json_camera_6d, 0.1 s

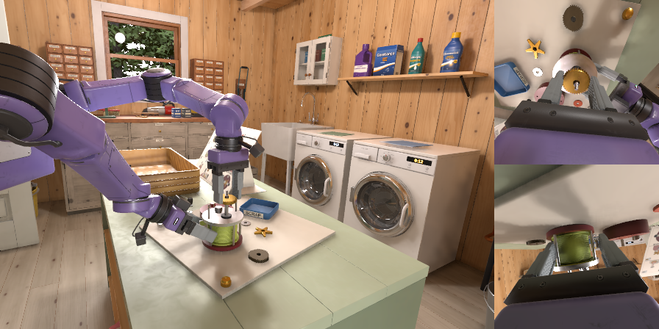R -115 171 741, 68 47 56, -53 -22 82, 80. L -50 80 718, -4 97 23, -76 12 -64, 48. Base. Camera 394, 4 -97 -23
{"right": {"position": [-0.115, 0.171, 0.741], "rotation": [-0.508, 0.855, -0.103, -0.529, -0.216, 0.821], "gripper": 0.080}, "left": {"position": [-0.050, 0.080, 0.718], "rotation": [0.648, 0.196, -0.736, -0.761, 0.120, -0.638], "gripper": 0.048}, "base": [0.000, 0.000, 0.000]}

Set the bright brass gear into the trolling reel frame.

{"right": {"position": [-0.115, 0.171, 0.741], "rotation": [-0.509, 0.855, -0.102, -0.528, -0.216, 0.821], "gripper": 0.070}, "left": {"position": [-0.051, 0.108, 0.725], "rotation": [0.648, 0.196, -0.736, -0.761, 0.119, -0.638], "gripper": 0.038}, "base": [0.000, 0.000, 0.000]}
